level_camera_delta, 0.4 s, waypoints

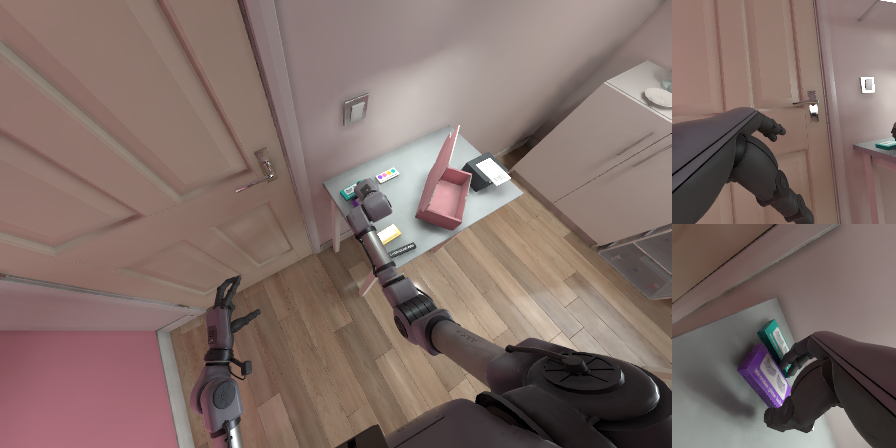R 127 754 474, 38 86 32, -59 -4 81, 56, tips 15 12 124, 24 83 126, 5 83 126, -11 40 66, -27 37 59. L -257 670 89, 29 62 73, 44 59 -67, 96, tips 15 12 123, 26 -105 124, 5 -106 125, -11 -40 66, -27 -38 60. Base. Camera 782, 0 90 43, 100 0 0

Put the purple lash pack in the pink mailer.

R504507496500500500504t500496500i500501500m500502499r500501501l500501501 L500500500t500500500i500500500m500500500r500500500l500500500 B500500500
